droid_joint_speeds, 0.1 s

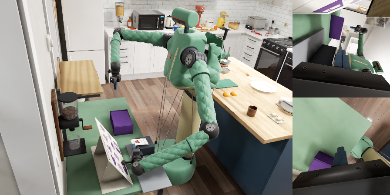R joints 87 48 -108 124 -104 74 -54, 596 -161 201, 0 0 -100, -73 -68 0, 0. L joints 15 60 -34 76 150 -93 -22, 609 498 101, -15 -99 -4, 0 -4 100, 0. Torso joints 840. Base. Camera 970 1633 1194, -30 -81 -51, -95 32 6

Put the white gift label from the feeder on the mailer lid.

[0.01, 0.00, 0.00, 0.01, 0.01, 0.01, 0.01, 1.00, -0.08, 0.05, 0.19, 0.33, 0.02, 0.49, 0.23, 1.00, -0.007, 0.000, 0.000, 0.00]
